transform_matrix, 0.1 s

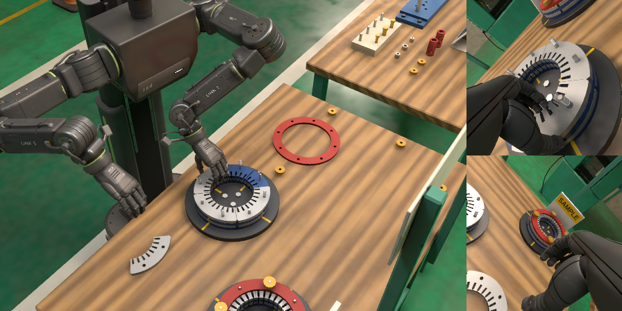R 454 -359 237, 0 0 -100, 95 30 0, 54, tips 13 6 105, 18 72 106, 4 72 105, -11 73 102, -23 75 91. L 397 -76 60, 0 0 -100, -99 -13 0, 41, tips 13 -13 105, 17 -66 105, 4 -66 106, -11 -68 102, -23 -61 92. Base. Camera 1167 -691 1172, -51 47 -72, 69 73 -1
right matrix: -0.297 0.955 0.001 0.454 0.955 0.297 0.001 -0.359 0.001 0.001 -1.000 0.237; gripper: 0.054; thumb: 0.013 0.006 0.105; index: 0.018 0.072 0.106; middle: 0.004 0.072 0.105; ring: -0.011 0.073 0.102; little: -0.023 0.075 0.091
left matrix: 0.125 -0.992 0.004 0.397 -0.992 -0.125 0.005 -0.076 -0.004 -0.004 -1.000 0.060; gripper: 0.041; thumb: 0.013 -0.013 0.105; index: 0.017 -0.066 0.105; middle: 0.004 -0.066 0.106; ring: -0.011 -0.068 0.102; little: -0.023 -0.061 0.092
base: 0.000 0.000 0.000

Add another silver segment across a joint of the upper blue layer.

right matrix: -0.255 0.967 0.000 0.459 0.967 0.255 0.002 -0.353 0.002 0.000 -1.000 0.228; gripper: 0.053; index: 0.018 0.073 0.106; ring: -0.010 0.073 0.102; little: -0.023 0.074 0.092
left matrix: 0.125 -0.992 0.004 0.397 -0.992 -0.125 0.004 -0.076 -0.003 -0.004 -1.000 0.060; gripper: 0.026; thumb: 0.013 -0.027 0.102; index: 0.017 -0.058 0.104; middle: 0.004 -0.061 0.104; ring: -0.011 -0.066 0.102; little: -0.023 -0.062 0.092
